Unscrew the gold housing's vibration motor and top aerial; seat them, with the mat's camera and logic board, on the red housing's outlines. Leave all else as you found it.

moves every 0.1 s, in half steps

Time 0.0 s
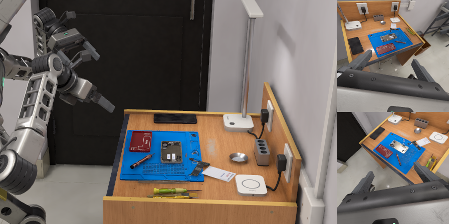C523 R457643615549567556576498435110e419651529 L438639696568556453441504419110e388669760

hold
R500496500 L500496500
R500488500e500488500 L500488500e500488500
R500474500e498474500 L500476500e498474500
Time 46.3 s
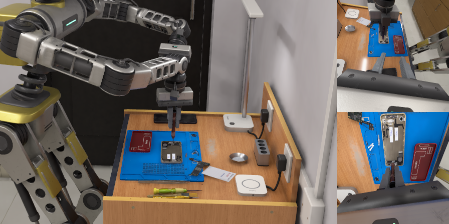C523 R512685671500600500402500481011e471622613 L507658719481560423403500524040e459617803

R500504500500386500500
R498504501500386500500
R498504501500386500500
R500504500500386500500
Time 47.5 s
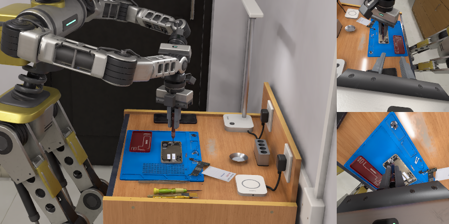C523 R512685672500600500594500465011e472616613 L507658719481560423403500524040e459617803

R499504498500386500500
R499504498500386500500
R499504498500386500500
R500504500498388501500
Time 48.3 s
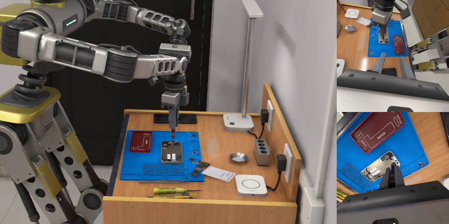C523 R512685671500600501537499593011e473613613 L507658719481560423403500524040e459617803

R500504500498394501500
R500504500498432501500
R499504498500474500500
R499504498
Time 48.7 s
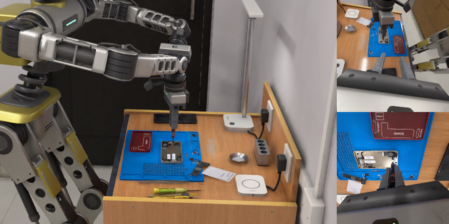C523 R512685672500600500477500597011e473612613 L507658719481560423403500524040e459617803

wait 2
R500502500
R500500500
R499496498
R499494498500508500500
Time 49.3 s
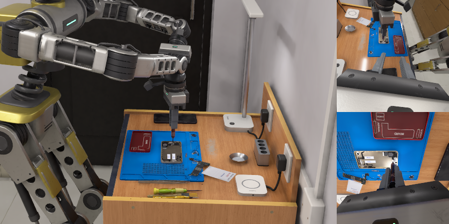C523 R512684671500600500477500597011e473612613 L507658719481560423403500524040e459617803

R500494500500546500500
R501498502500586500500
R500500500500606500500
R498500501500612500500
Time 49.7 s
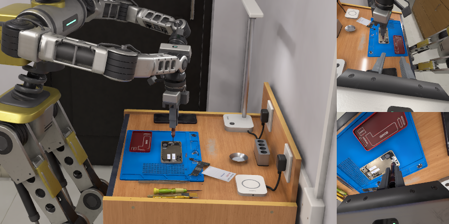C523 R512684671500600500539500592011e473613613 L507658719481560423403500524040e459617803

R498500501500612500500
R500500500500612500500
R500500500500612500500
R500500500500612500500
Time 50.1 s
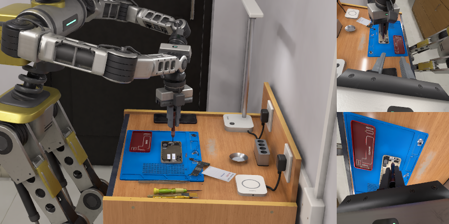C523 R511684671500600500590500543011e473614612 L507658719481560423403500524040e459617803

R500500500500612500500
R502500499500612500500
R502500499500612500500
R500500500500612500500
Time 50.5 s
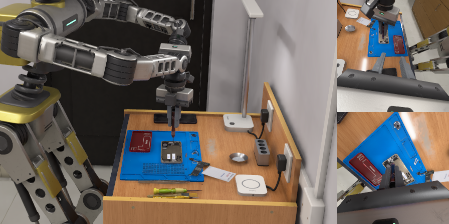C523 R512684671500600500588500453011e472615613 L507658719481560423403500524040e459617803

R500500500500612500500
R500500500500612500500
R500500500500612500500
R500500500500612500500
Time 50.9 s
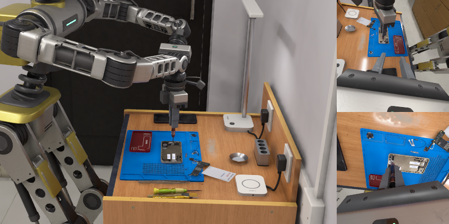C523 R512684671500600500525500403011e472617612 L507658719481560423403500524040e459617803

R500500500500612500500
R500500500500612500500e501502502
R498500501500612500500
R500500500500612500500
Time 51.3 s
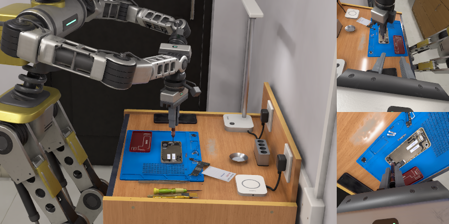C523 R512684671500600500446500416011e472618612 L507658719481560423403500524040e459617803

R500500500500612500500
R500500500500612500500
R498500501500612500500
R500500500500606500500
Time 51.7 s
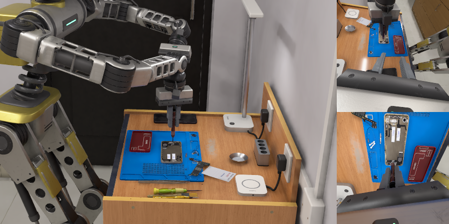C523 R511684671500600500402500482011e471620612 L507658719481560423403500524040e459617803

R500500500500568500500
R500500500
hold
R500500500500500500500
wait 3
R500502500
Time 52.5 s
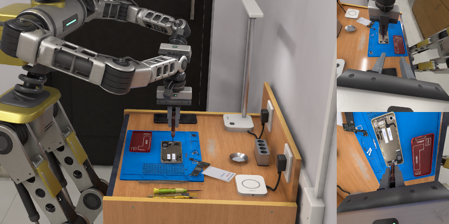C523 R512684671500600500400500503011e471621612 L507658719481560423403500524040e459617803

R498504501
R498504501
R500504500
R500504500
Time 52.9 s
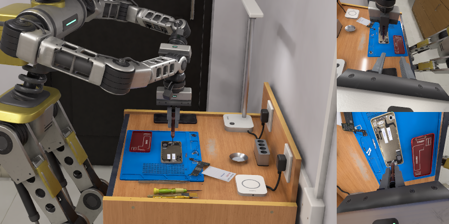C523 R511685672500600500400500503011e471621612 L507658719481560423403500524040e459617803

R500504500
hold
hold
R500500500
R500498500
hold
R500500500
R500502500
R500504500
R500504500
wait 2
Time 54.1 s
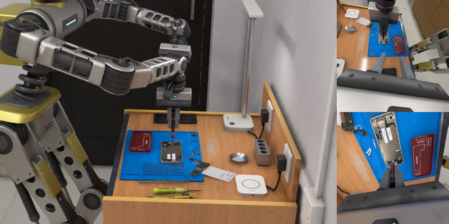C523 R511685672500600500400500503011e471621612 L507658719481560423403500524040e459617803

R500504500500454500500
R500504500500408500500
R500504500500390500500
R500504500500388500500
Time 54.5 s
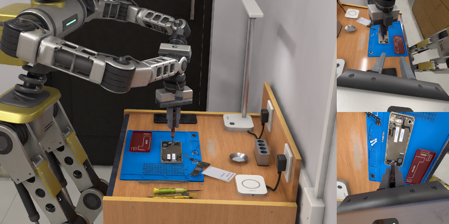C523 R511685672500600500412500452011e471620612 L507658719481560423403500524040e459617803

R500504500500386500500
R500504500500386500500
R500504500499386498500
R500504500499386498500
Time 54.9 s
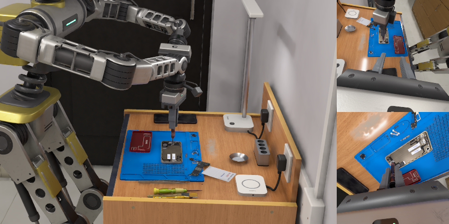C523 R511685672500600500476500403011e472618612 L507658719481560423403500524040e459617803

R500504500500386500500
R500504500500386500500
R500504500500386500500
R500504500500386500500
